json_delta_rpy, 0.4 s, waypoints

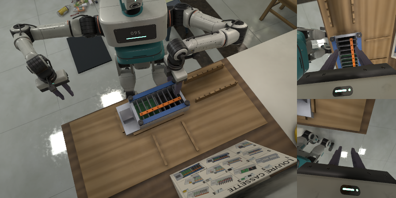R 361 -390 149, 0 0 -100, 29 -96 0, 39. L 402 150 184, 0 -1 -100, 96 29 0, 70. Base. Camera 869 39 1006, -45 -2 -89, 10 99 -7

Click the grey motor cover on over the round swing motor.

{"right": {"position": {"x": -0.2, "y": 0.0, "z": 0.0}, "rotation": {"roll": -0.1, "pitch": 0.0, "yaw": 0.0}}, "left": {"position": {"x": -31.9, "y": 100.4, "z": 1.9}, "rotation": {"roll": 0.5, "pitch": 0.5, "yaw": 0.0}}}
